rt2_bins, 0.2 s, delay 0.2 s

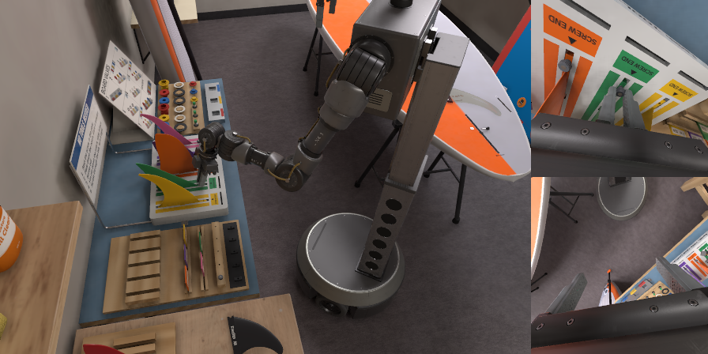R 302 -96 507, 0 0 -100, 0 100 0, 110. L 548 417 47, 19 28 -94, -81 59 1, 12. Base. Camera -126 1166 1105, 32 -60 -73, -89 -46 -1

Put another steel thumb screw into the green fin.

0 128 128 128 128 128 128 0 128 128 127 126 127 100 255 128 128 128
